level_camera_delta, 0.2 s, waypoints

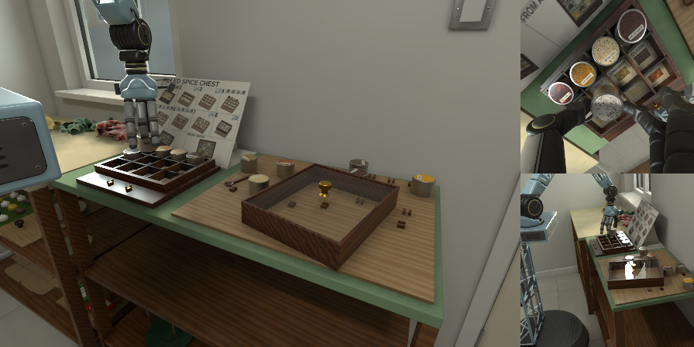R -348 252 880, 2 100 -5, 29 -6 -96, 48, tips 0 -37 175, 30 95 176, 0 34 178, -30 94 176. Base. Camera 381, 0 40 92, 100 0 0

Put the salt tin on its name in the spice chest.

R492520502501501501485t500532489i500500500m500452478r500500500 B500500500
